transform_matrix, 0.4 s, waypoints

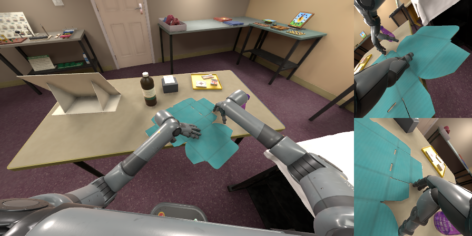R 673 -221 740, -7 -16 -99, 95 28 -11, 96, tips 17 -16 120, 29 110 122, 6 112 123, -18 110 119. L 486 1 717, -4 3 -100, -49 87 4, 27, tips 59 -103 74, 33 -140 100, 6 -153 101, -22 -144 97. Base. Head 6 49. Camera 125 8 1308, 66 6 -75, 10 -100 0
right matrix: -0.291 0.954 -0.073 0.673 0.948 0.277 -0.156 -0.221 -0.128 -0.114 -0.985 0.740; gripper: 0.096; thumb: 0.017 -0.016 0.120; index: 0.029 0.110 0.122; middle: 0.006 0.112 0.123; ring: -0.018 0.110 0.119
left matrix: -0.869 -0.494 -0.038 0.486 -0.495 0.869 0.026 0.001 0.020 0.041 -0.999 0.717; gripper: 0.027; thumb: 0.059 -0.103 0.074; index: 0.033 -0.140 0.100; middle: 0.006 -0.153 0.101; ring: -0.022 -0.144 0.097
base: 0.000 0.000 0.000
head: 0.097 0.850

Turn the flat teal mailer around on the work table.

right matrix: -0.387 0.918 -0.082 0.698 0.914 0.370 -0.166 -0.165 -0.122 -0.139 -0.983 0.733; index: 0.029 0.111 0.120; middle: 0.006 0.113 0.124; ring: -0.019 0.110 0.119
left matrix: -0.871 -0.489 -0.046 0.487 -0.491 0.871 0.035 0.001 0.023 0.054 -0.998 0.715; gripper: 0.026; thumb: 0.059 -0.102 0.075; index: 0.033 -0.143 0.096; middle: 0.006 -0.150 0.104; ring: -0.022 -0.144 0.098
base: 0.000 0.000 -0.001
head: 0.095 0.849
